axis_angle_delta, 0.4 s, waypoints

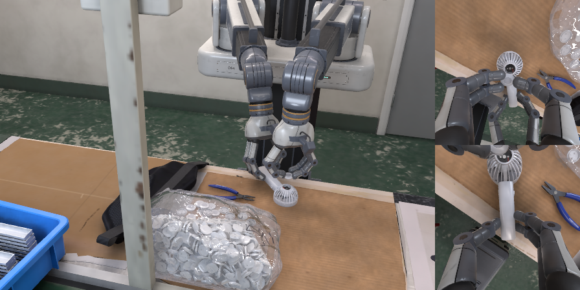R 607 33 24, 29 20 -94, 62 -79 2, 19, tips 0 -18 145, 12 18 146, -12 18 146. L 675 92 63, -1 -1 -100, 50 -87 0, 11, tips 0 17 130, 12 -11 131, -12 -13 131. Camera 1575 138 624, -85 -21 -48, -25 97 2

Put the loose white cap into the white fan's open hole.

right position: 0.0 0.0 0.0; gripper: 0.4; thumb: 0.0 2.0 -0.9; index: 0.0 -1.7 -0.6; middle: 0.0 -1.7 -0.6
left position: 0.4 -0.3 -0.2; rotation: 0.01 -1.00 -0.01 0.4; gripper: 0.0; thumb: 0.0 -0.4 -0.2; index: 0.0 0.3 -0.1; middle: 0.0 0.4 -0.2
